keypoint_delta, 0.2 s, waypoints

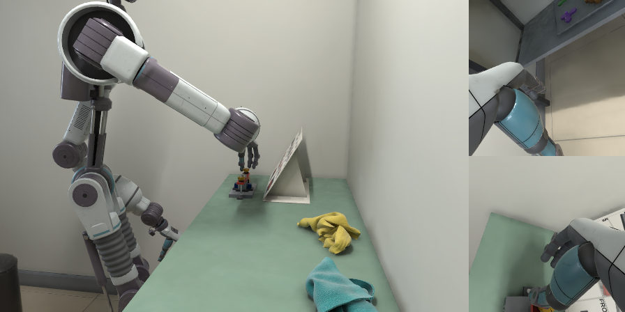R 66 407 1812, -1 100 -1, 54 1 84, 52, tips 29 19 153, 34 92 155, 9 91 154. L -273 836 1729, -9 99 14, -98 -6 -19, 119, tips 22 14 152, 30 -130 154, 6 -130 154. Camera 1281, 0 20 98, 100 0 0

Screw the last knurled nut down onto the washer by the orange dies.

R514500502506500508495500492t495510499i500500500m500500500 L500500500t500500500
